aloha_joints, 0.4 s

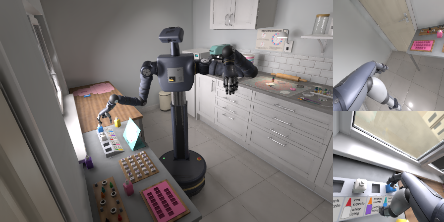R joints -15 16 44 119 -4 -93 46, 273 -581 146, 0 0 -100, 11 -99 0, 66, tips 15 6 124, 23 87 125, 6 87 125, -10 40 64, -21 38 58. L joints 71 70 -36 122 76 -98 42, 465 324 475, 0 0 -100, -100 0 0, 96, tips 15 12 123, 21 -106 124, 4 -106 125, -13 -107 122, -28 -104 102. Torso joints 801. Base. Camera 1537 117 860, -89 -13 -44, -11 99 -7
[1.233, 1.229, -0.636, 2.129, 1.319, -1.703, 0.739, 1.00, 0.015, 0.012, 0.123, 0.021, -0.106, 0.124, 0.004, -0.106, 0.125, -0.013, -0.107, 0.122, -0.028, -0.104, 0.102, -0.263, 0.285, 0.765, 2.086, -0.070, -1.618, 0.807, 0.69, 0.015, 0.006, 0.124, 0.023, 0.087, 0.125, 0.006, 0.087, 0.125, -0.010, 0.040, 0.064, -0.021, 0.038, 0.058, 0.801, 0.000, 0.000, 0.000]

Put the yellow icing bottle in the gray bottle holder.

[1.232, 1.231, -0.635, 2.132, 1.320, -1.701, 0.741, 1.00, 0.015, 0.012, 0.123, 0.021, -0.106, 0.124, 0.004, -0.106, 0.125, -0.013, -0.107, 0.122, -0.028, -0.104, 0.102, -0.506, 0.202, 0.886, 2.222, -0.037, -1.669, 1.034, 0.69, 0.015, 0.006, 0.124, 0.023, 0.086, 0.125, 0.006, 0.087, 0.125, -0.010, 0.040, 0.066, -0.021, 0.038, 0.058, 0.802, 0.000, 0.000, 0.000]
